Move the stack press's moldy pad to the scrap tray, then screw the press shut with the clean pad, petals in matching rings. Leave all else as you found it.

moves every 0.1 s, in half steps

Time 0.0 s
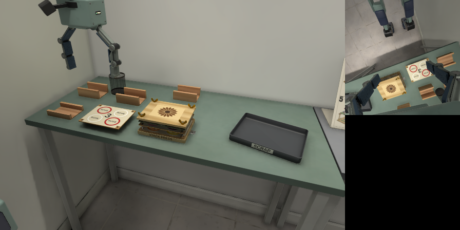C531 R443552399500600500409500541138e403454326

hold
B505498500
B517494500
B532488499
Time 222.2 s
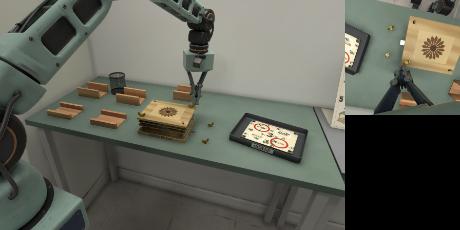C531 R520593442499600500401499486000e469494377

R510500454500506500500
R497498453500506500500
R483498466500506500500
R465500480499506498500
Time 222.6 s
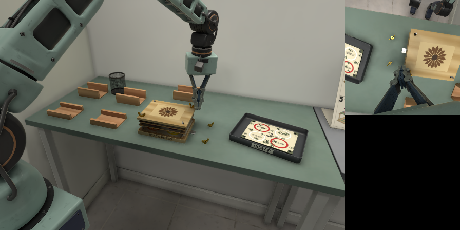C531 R520593433499600501400499491000e468487372

R453500492497506499500
R454500505498506501500
R467500519500506500500
R481502537500506500500
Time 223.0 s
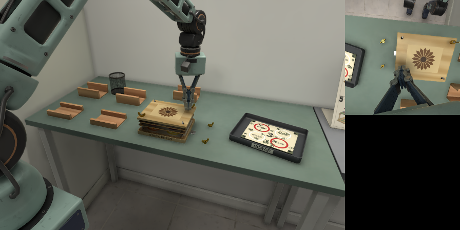C531 R511593433500600500400500496000e462484372

R493500549501506502500
R508500547501506502500
R516502532500506500500
R517504523
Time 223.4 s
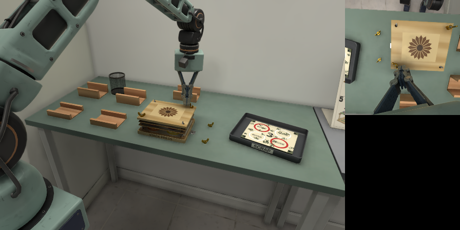C531 R511593442499600500400499501000e463490377

R513506519
R509506511
hold
hold
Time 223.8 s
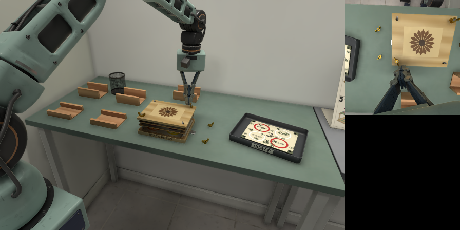C531 R513594445499600500400499501000e465493378

hold
R500500500500500500523
hold
hold
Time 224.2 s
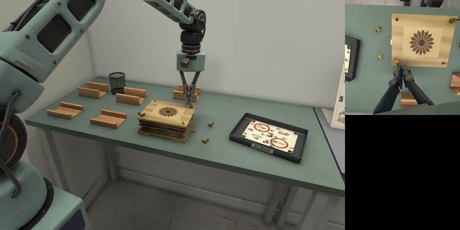C531 R513594445499600500400499501008e465493378

hold
hold
hold
R502500499
R511500495
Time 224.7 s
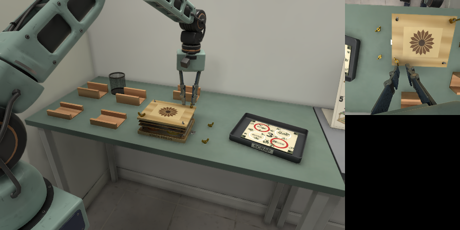C531 R513594445499600500400499501023e465493378

R519500489
R514500478
R504500470
R500500471
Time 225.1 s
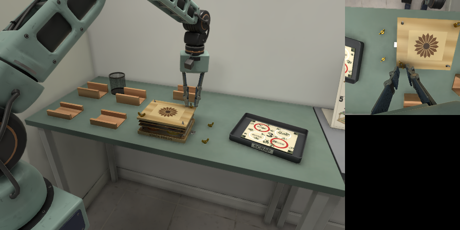C531 R516594440499600500400499501023e466491376

R499500478500502500500
R500500489
R500500496
hold
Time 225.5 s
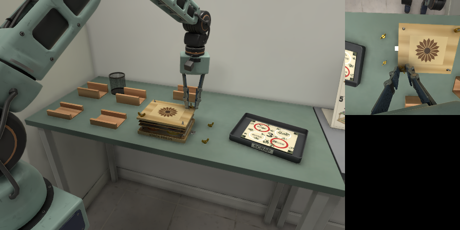C531 R516594437499600501400499502023e465489375

R500502500500500500477
hold
hold
hold
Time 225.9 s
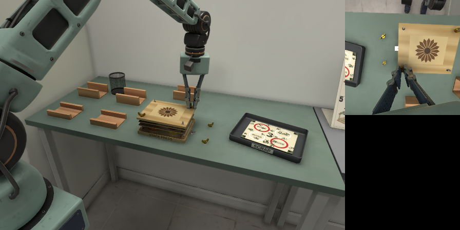C531 R516594437499600501400499502011e465489375

hold
hold
R500500500500520500500
R500500500500558500500
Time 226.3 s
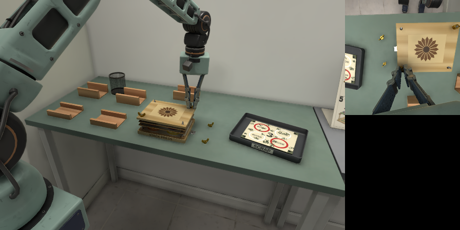C531 R516594437499600501401499514010e465489375

R500500500500586500500
R502500499500596500500
R501500497498602501500
R500500496498602501500e474510520
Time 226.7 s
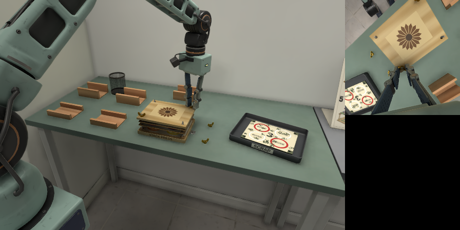C531 R517594438500600501432499573023e462490378

R497502493498600501500
R492502491498600501500
R485502487497578503500
R482502488497540503500
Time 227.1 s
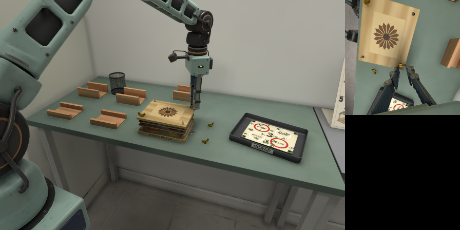C531 R519594438501600501485499599019e458492381

hold
hold
hold
R474500496496516506500
